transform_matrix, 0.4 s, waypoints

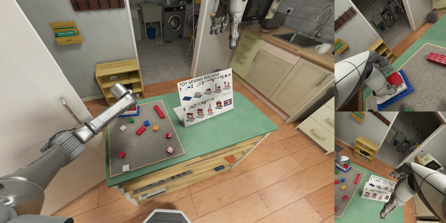R 585 -145 590, 0 0 -100, 99 16 0, 104, tips 9 -10 133, 25 112 135, 6 113 135, -11 113 131. L 776 273 94, 2 -1 -100, -99 -15 -2, 46, tips 14 -20 134, 26 -81 135, 7 -82 134, -11 -44 65. Base. Camera 137 3 736, 67 3 -74, 4 -100 0
right matrix: -0.159 0.987 0.001 0.585 0.987 0.159 0.002 -0.145 0.002 0.001 -1.000 0.590; gripper: 0.104; thumb: 0.009 -0.010 0.133; index: 0.025 0.112 0.135; middle: 0.006 0.113 0.135; ring: -0.011 0.113 0.131
left matrix: 0.147 -0.989 0.025 0.776 -0.989 -0.147 -0.014 0.273 0.018 -0.022 -1.000 0.094; gripper: 0.046; thumb: 0.014 -0.020 0.134; index: 0.026 -0.081 0.135; middle: 0.007 -0.082 0.134; ring: -0.011 -0.044 0.065
base: 0.000 0.000 0.000

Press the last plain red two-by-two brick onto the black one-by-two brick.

right matrix: -0.159 0.987 0.002 0.585 0.987 0.159 0.002 -0.144 0.001 0.002 -1.000 0.590; middle: 0.007 0.113 0.135
left matrix: -0.123 -0.992 0.012 0.657 -0.992 0.123 -0.009 0.162 0.007 -0.013 -1.000 0.107; gripper: 0.052; thumb: 0.013 -0.017 0.133; index: 0.026 -0.084 0.135; middle: 0.006 -0.084 0.135; ring: -0.011 -0.043 0.071
